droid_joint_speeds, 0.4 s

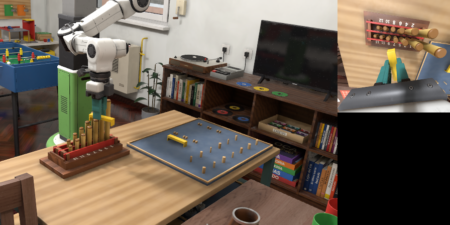R joints 95 65 -86 94 65 -96 -22, 662 -454 199, 0 0 -100, -32 95 0, 19. Torso joints 541. Base. Camera 1621 -1225 658, -61 72 -33, 74 66 8

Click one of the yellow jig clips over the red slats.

[0.06, -0.01, 0.00, -0.62, -0.02, 0.25, -0.10, 1.00, 0.000, 0.000, 0.000, 0.000]
